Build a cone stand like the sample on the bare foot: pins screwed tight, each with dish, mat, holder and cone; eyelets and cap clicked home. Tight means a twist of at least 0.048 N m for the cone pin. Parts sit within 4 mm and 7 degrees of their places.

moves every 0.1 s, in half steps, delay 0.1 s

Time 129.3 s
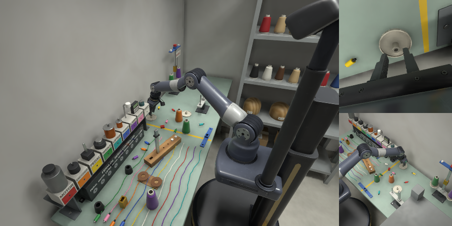C534 R459694535476597509458498409034e531600480

hold
hold
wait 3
R504498500
hold
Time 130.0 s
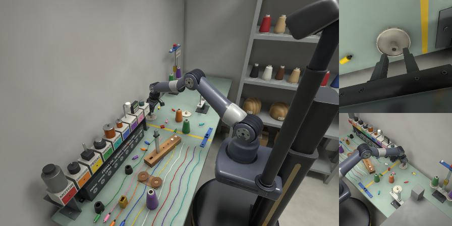C534 R458694535476597509461499408034e530601480

R502498501
hold
hold
R500518500
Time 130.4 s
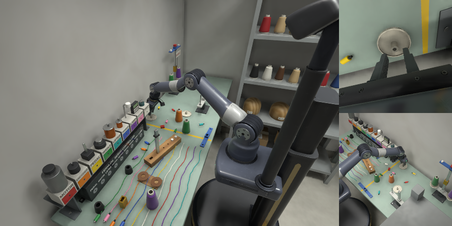C534 R459694535476597509461499408034e530601480

R500536500
R500540500
R502530501
R503516499
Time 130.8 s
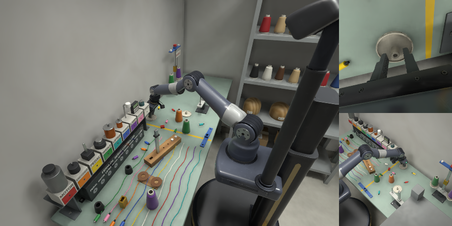C534 R458701535476597509461499408034e529605481

hold
hold
R501498498499500502466
hold
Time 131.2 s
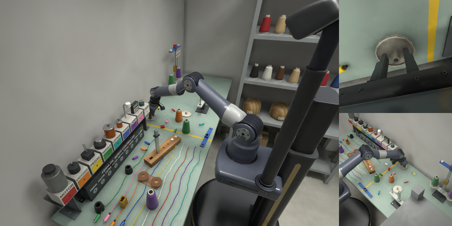C534 R458703535476597509461499408033e529606481

R502498501
hold
hold
hold
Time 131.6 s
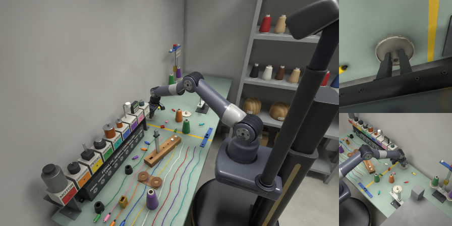C534 R458703535475596509461499408017e529606481

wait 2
R508482507
R517464518
R535452536500498500500
R553450554
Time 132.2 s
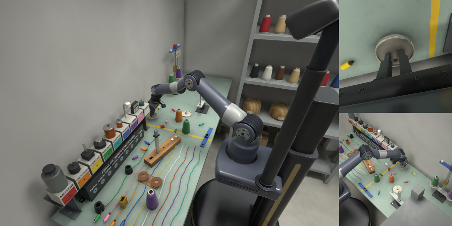C534 R461698538475596509462499408017e531604482

R567448564500496500500
R572450562500494500500
R579450560500492500500
R581452555500492500500
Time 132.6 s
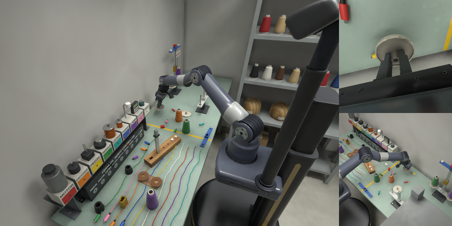C534 R477686553475596508466499406017e542598488

R583454551500494500500
R585454550501494498500
R585456546501492498500
R588454543500492500500
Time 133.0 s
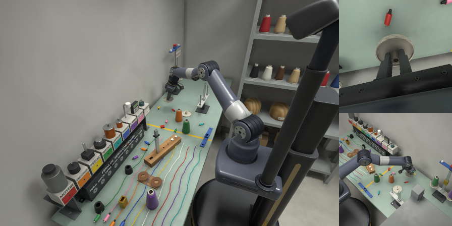C534 R493678563475597507470499404017e550594491

R592454540500494500500
R593456536500494500500
R595458532500492500500
R596460529500492500500
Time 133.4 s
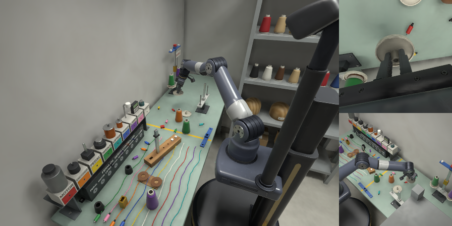C534 R513668572474596505476499403017e560590494

R599460523500494500500
R602460520500494500500
R602464516501494498500
R599468510501492498500
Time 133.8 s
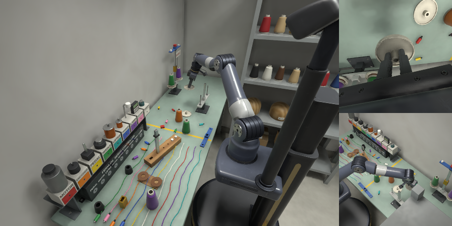C534 R535660577473596504481499402017e572586495

R597474505500492500500
R590482502500494500500
R564498498
R538508498500498500500
